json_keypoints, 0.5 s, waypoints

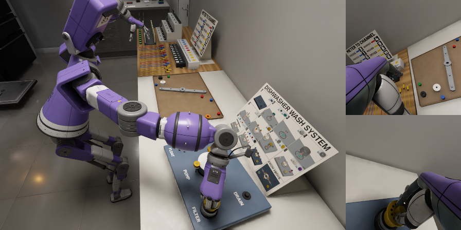R 352 -743 131, 1 0 -100, -72 -69 0, 10, tips 16 31 124, 24 57 126, 7 56 125, -10 43 56. L 419 239 333, 0 0 -100, -100 0 0, 96, tips 15 12 123, 21 -106 124, 4 -106 125, -13 -107 122. Base. Camera 134 -925 730, 30 68 -66, 91 -41 -1
{"right": {"points": [351.0, -743.6, 250.8, 362.5, -733.0, 130.9, 340.7, -753.8, 130.7], "thumb": [15.5, 31.3, 124.1], "index": [23.7, 57.1, 125.5], "middle": [6.8, 55.7, 124.8], "ring": [-10.0, 43.0, 55.9]}, "left": {"points": [418.8, 238.6, 453.2, 360.7, 238.5, 333.2, 476.7, 238.6, 333.1], "thumb": [15.1, 12.0, 123.1], "index": [21.1, -105.7, 124.2], "middle": [4.0, -106.2, 125.3], "ring": [-12.5, -106.9, 121.6]}, "base": [0.0, 0.0, 0.000]}

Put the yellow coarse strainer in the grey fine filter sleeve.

{"right": {"points": [351.9, -743.2, 247.6, 359.6, -736.1, 127.6, 345.1, -749.9, 127.5], "thumb": [17.0, 43.3, 120.4], "index": [22.3, 50.4, 123.3], "middle": [6.2, 50.9, 122.7], "ring": [-10.0, 43.1, 56.0]}, "left": {"points": [418.7, 238.5, 453.3, 360.6, 238.4, 333.3, 476.6, 238.5, 333.2]}}
